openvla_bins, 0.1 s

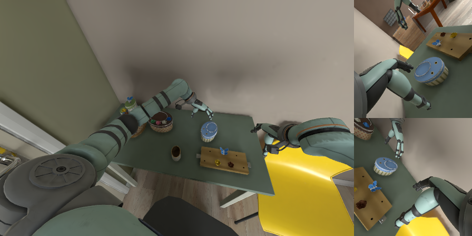R 313 89 450, 6 67 74, 2 -74 67, 81, tips 13 -11 103, 18 88 105, 3 89 106. L 133 -4 641, 15 69 71, -96 -7 27, 81, tips 13 10 103, 20 -89 104, 5 -89 105. Base. Head 27 42. Camera 581, -5 -67 -74

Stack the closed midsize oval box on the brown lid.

128 128 128 128 128 128 255 128 128 128 128 128 128 128 128 128 132 133 129 128 129 129 255 128 128 128 128 128 128 128 128 128 128 128 128 128 128
